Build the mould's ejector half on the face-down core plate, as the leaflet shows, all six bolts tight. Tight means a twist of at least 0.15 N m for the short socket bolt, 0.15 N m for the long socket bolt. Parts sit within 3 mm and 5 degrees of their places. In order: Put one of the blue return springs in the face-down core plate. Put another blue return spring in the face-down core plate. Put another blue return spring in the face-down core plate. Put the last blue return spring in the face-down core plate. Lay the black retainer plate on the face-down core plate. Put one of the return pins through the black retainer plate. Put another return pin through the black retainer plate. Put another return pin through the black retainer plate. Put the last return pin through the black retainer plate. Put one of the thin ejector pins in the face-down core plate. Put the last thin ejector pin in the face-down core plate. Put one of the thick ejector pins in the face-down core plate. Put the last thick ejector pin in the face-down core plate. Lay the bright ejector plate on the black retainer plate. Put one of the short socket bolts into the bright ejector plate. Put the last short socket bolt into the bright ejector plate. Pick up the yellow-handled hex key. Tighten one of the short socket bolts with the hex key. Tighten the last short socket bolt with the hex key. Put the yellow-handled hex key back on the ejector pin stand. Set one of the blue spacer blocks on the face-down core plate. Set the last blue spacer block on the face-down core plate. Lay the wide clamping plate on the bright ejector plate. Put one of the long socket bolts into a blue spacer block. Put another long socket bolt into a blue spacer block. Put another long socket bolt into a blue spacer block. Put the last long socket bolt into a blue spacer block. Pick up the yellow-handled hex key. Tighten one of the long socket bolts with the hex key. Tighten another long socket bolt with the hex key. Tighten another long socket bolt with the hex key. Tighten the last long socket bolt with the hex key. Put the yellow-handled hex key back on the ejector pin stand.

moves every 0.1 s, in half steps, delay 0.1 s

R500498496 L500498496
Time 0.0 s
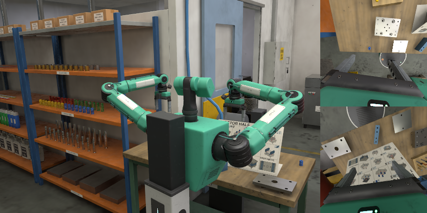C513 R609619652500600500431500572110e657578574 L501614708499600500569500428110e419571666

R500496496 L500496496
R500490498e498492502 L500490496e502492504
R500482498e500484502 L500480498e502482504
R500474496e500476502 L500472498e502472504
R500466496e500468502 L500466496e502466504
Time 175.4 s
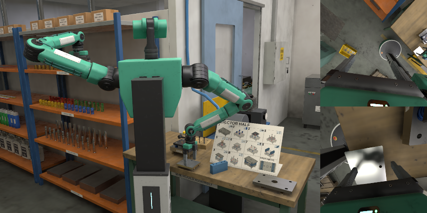C513 R543693666498600496560504580106e625593666 L369541697499600499599500489110e338504611

hold
hold
R502496500506500497500
R504492502509502495500
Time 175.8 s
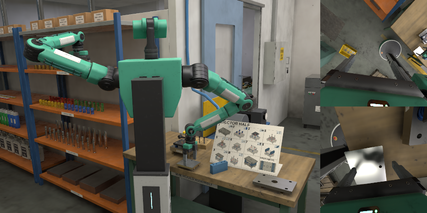C513 R543693666498600496560504580110e626593666 L369541697499600499599500489110e338504611

R504480500
R504472498502500498500
hold
R502498500
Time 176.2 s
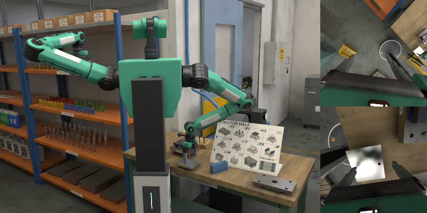C513 R543688666500600500561500579110e626593665 L369541697499600499599500489110e338504611

hold
R500500498
hold
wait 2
R493498489
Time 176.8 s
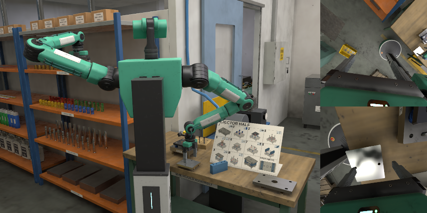C513 R543689667500600500561500579110e626593665 L369541697499600499599500489110e338504611

R486498480
R486500480
R490500487
R495500491
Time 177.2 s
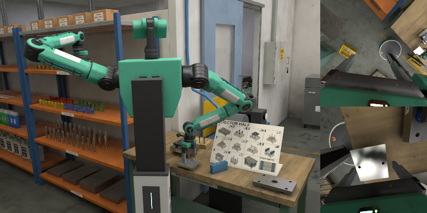C513 R541689664500600500561500579110e625595665 L369541697499600499599500489110e338504611

R497502492
hold
hold
hold
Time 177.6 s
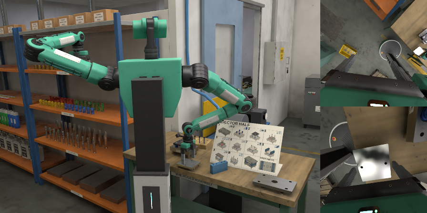C513 R540689662500600500561500579110e624596665 L369541697499600499599500489110e338504611

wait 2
R502512500
R502524500e493506505
R502526498
R502522498
